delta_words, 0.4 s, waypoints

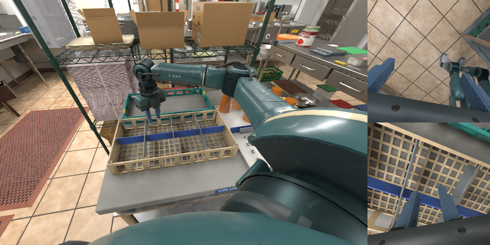R -129 391 466, 0 100 0, 73 0 68, 32. L -554 260 -95, 0 100 0, 77 0 64, 110. Base. Head -40 42. Camera 517, 0 67 74, 100 0 0

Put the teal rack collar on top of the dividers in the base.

R right 24 down 7 away 64 ccw 26 L right 0 B500500500
